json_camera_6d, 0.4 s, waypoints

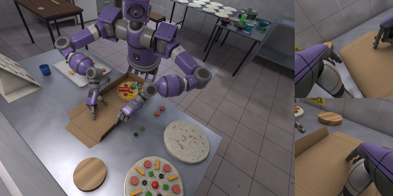R -279 78 909, 24 76 60, -40 64 -65, 71, tips 15 -12 122, 15 106 123, 6 43 74, -10 41 66. L -130 109 847, -34 65 68, 62 -39 69, 71, tips 15 12 123, 15 -105 124, 6 -43 74, -10 -40 66. Base. Camera 759, 12 -68 -72
{"right": {"position": [-0.279, 0.078, 0.909], "rotation": [0.884, 0.087, -0.460, -0.403, 0.640, -0.654], "gripper": 0.071, "thumb": [0.015, -0.012, 0.122], "index": [0.015, 0.106, 0.123], "middle": [0.006, 0.043, 0.074], "ring": [-0.010, 0.041, 0.066]}, "left": {"position": [-0.130, 0.109, 0.847], "rotation": [-0.709, -0.652, 0.269, 0.617, -0.388, 0.685], "gripper": 0.071, "thumb": [0.015, 0.012, 0.123], "index": [0.015, -0.105, 0.124], "middle": [0.006, -0.043, 0.074], "ring": [-0.010, -0.040, 0.066]}, "base": [0.000, 0.000, 0.000]}

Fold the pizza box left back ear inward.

{"right": {"position": [-0.281, 0.084, 0.921], "rotation": [0.882, 0.099, -0.461, -0.405, 0.659, -0.634], "gripper": 0.056, "thumb": [0.011, -0.006, 0.123], "index": [0.013, 0.092, 0.127], "middle": [0.006, 0.044, 0.074], "ring": [-0.010, 0.041, 0.066]}, "left": {"position": [-0.151, 0.080, 0.870], "rotation": [-0.744, -0.612, 0.269, 0.589, -0.409, 0.697], "gripper": 0.072, "thumb": [0.015, 0.013, 0.123], "index": [0.015, -0.106, 0.124], "middle": [0.006, -0.043, 0.075], "ring": [-0.010, -0.040, 0.066]}, "base": [0.000, 0.000, 0.000]}
